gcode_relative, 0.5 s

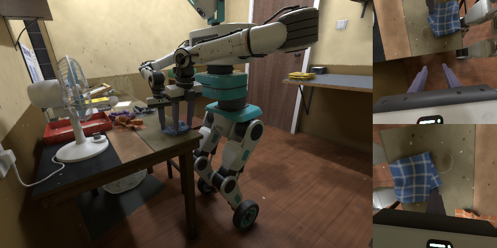R 375 -71 766, 1 0 -100, 96 -27 1, 0. L 393 177 864, 0 -20 -98, -100 0 0, 50. Base. Camera 714 744 1134, -47 -79 -38, -84 53 -6

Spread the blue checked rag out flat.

T1 G91 G1 X-28.9 Y2.7 Z1.0 A-0.3 B0.6 C7.6 S0.0
